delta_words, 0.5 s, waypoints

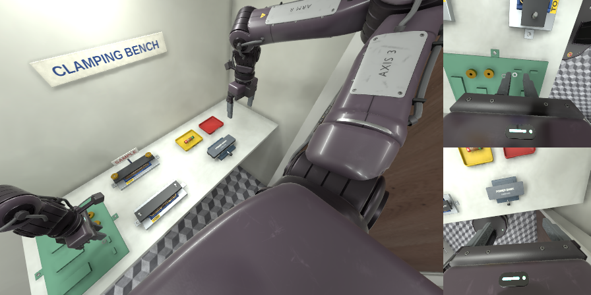R 79 381 513, 0 100 0, 74 0 67, 110. L -418 578 90, 0 100 0, 72 0 -70, 26. Base. Camera 659, 0 78 63, 100 0 0

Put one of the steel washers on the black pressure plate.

R right 0 tipaway 0 L left 25 down 24 near 20 tipaway 0 B500500500
